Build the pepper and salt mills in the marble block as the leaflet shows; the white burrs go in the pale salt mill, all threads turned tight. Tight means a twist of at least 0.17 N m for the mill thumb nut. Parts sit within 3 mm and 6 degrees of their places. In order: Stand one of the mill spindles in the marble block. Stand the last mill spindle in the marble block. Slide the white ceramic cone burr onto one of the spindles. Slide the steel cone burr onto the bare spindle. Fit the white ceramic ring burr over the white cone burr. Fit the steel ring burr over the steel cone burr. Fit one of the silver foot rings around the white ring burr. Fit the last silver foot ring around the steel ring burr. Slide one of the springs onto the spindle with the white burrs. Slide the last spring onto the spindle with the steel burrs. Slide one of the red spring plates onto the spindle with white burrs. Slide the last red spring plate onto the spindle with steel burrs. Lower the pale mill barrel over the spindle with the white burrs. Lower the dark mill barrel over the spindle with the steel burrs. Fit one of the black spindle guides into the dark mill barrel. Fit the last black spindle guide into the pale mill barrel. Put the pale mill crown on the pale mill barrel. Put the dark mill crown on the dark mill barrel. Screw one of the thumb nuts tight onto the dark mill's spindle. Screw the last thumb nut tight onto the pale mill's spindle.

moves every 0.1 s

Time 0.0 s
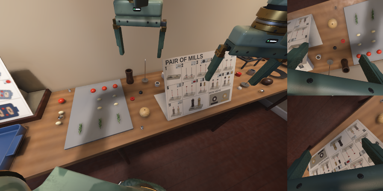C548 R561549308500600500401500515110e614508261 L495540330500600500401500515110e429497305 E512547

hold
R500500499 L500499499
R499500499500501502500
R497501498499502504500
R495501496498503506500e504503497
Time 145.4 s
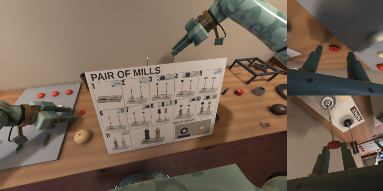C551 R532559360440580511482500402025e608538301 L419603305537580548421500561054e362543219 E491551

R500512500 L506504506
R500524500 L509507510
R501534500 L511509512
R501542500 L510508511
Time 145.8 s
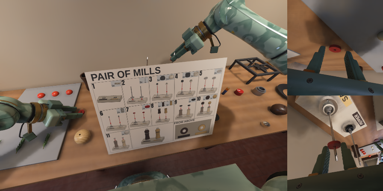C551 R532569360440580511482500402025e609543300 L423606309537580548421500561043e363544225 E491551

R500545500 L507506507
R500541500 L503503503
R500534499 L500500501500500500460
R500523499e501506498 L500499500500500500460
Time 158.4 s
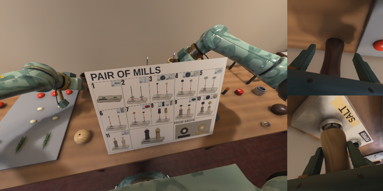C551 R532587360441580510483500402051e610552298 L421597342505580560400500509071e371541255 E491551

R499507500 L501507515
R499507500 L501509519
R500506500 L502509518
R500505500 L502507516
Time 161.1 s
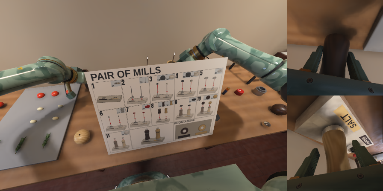C551 R536588359441580510482500402072e611553296 L422598353505580560400500509051e377543263 E491551

R525487494500501500497 L506475500500503500500
R523492495500502500500 L514479500500507500500e503487504
R521499497500505500500 L522480500500511500500
R521505497500509500500 L530476500500515500500
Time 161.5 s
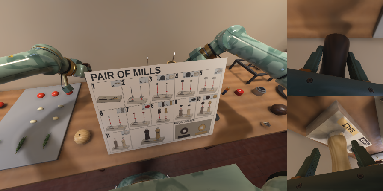C551 R546586357441580514477500403069e617550291 L429588353513580559402500521051e377538264 E491551

R524509496500513500500 L535473499500517500500
R528512495500516500500 L537472499500518500500
R530514495500517500500 L537472499500519500500
R529514495500517500500 L536472499500519500500
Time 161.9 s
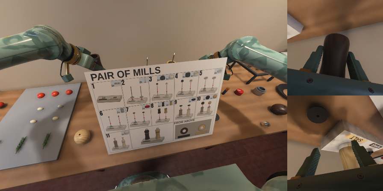C551 R557590356446580526457500410069e625549281 L443578353526580554410500544051e382533269 E491551

R526515494500517500500 L537472499500519500500
R524517494500517500500 L537471499500518500500
R521518494500516500500 L537472498500518499500
R517517494500514500500 L536472498501519499500
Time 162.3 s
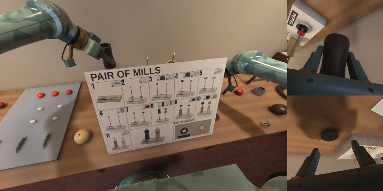C551 R568599353455580540434500425069e630547271 L461564353542580543429500570051e389529276 E491551

R512514495500511500500 L535472498501519500500
R508509497500508500500 L536473498500518500500
R504505498500505500500 L536474498500518500500
L536474498500518500500
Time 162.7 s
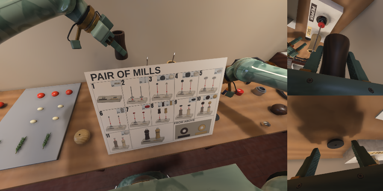C551 R571602352459580545426500433069e632546268 L477553353552580529451500587051e400526283 E491551

R500500499 L536476497500518500500
L537478497501518500500e536488514
L537481497501518500500
L536486496500517500500
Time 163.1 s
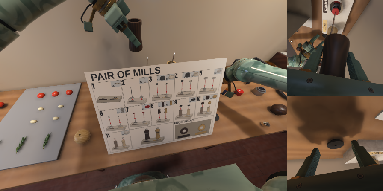C551 R571603352459580545426500433069e632546268 L493544352558580514477500597051e416522290 E491551

L531493496500514499500
L524500497500510499500
L514510497500506500500
L506520498501503500500
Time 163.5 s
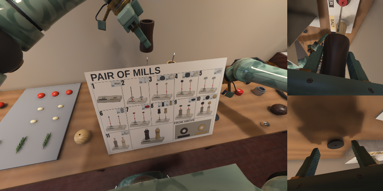C551 R571603352459580545426500433069e632546268 L502545351560580505490500600051e427523293 E491551

L501532499
L500542500
L500548500e490526501
L500550500
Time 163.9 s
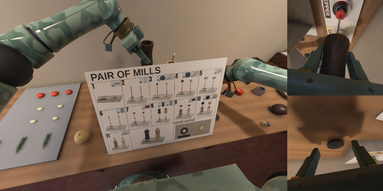C551 R571603352459580545426500433069e632546268 L503562351560580505491500600051e424533294 E491551

L500550499
L500547499
L499538499
L499525499
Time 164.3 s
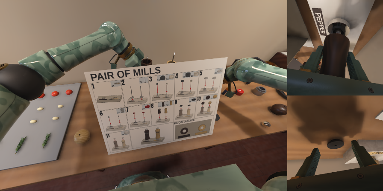C551 R571602352459580545426500433069e632546268 L503582350560580505491500600051e422545294 E491551

L500513500
hold
L500500499
hold
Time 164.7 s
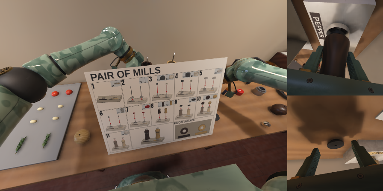C551 R571602352459580545426500433069e632546268 L503586351560580506491500600051e422547293 E491551

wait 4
L500498499
hold
hold
hold
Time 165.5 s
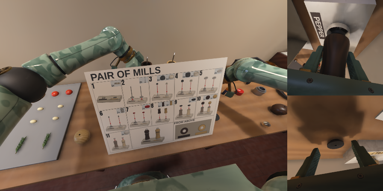C551 R571602352459580545426500432069e632546268 L503586350560580505491500600051e422547293 E491551

R498502503500500500489 L501503500
R495505506 L502506500
R492508509 L501507500
R489509511 L500507500
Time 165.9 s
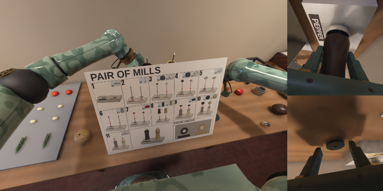C551 R568605355459580545426500432058e630548271 L503588351560580505491500600051e423548293 E491551

R491508510 L499507500
R494506507 L500506499
R497503503 L500503499
hold
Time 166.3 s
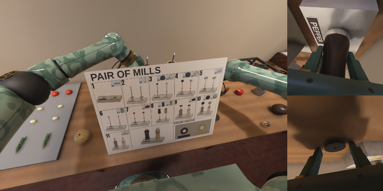C551 R566608358459580545426500432058e628551274 L503591351560580505491500600051e423549293 E491551

hold
R499499500500500500460
R500499500500500500460
R500499500500500500460
R500499499500500500490
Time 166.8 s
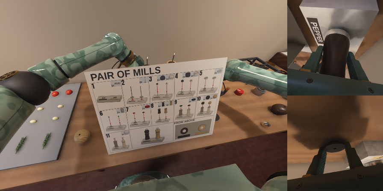C551 R566608358459580545426500433040e628551275 L503591351560580505491500600051e423550293 E491551

R500499499500500500490
R500499500500500500490
hold
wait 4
L500500500500500500521
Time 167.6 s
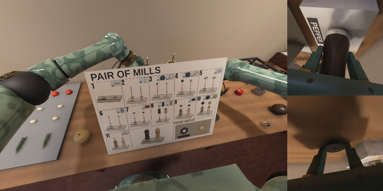C551 R566607358459580545426500432040e628551275 L503591351560580505491500600051e423550293 E491551

R500500499
hold
hold
R500495499 L497498499
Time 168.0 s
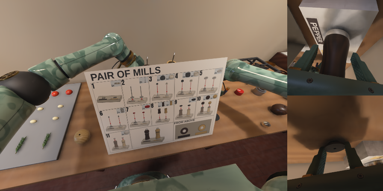C551 R566607358459580545426500432040e628551275 L503591351560580505491500600072e423550293 E491551

R500488499 L492495499
R499477500 L484490498
R499466500 L476485497e480490495
R500465499 L472486497500500500509e478490494
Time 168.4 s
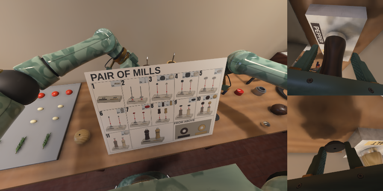C551 R566597358459580545426500433040e629549274 L495586350560580506491500600076e417548292 E491551

R500472499 L473491497
R500484499 L472496497
R500493500 L467498498
L469499498
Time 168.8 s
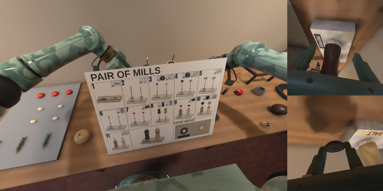C551 R566591358459580545426500433040e629547274 L482585349560580506491500600081e407547288 E491551

L477499498
L487500498
hold
hold
hold
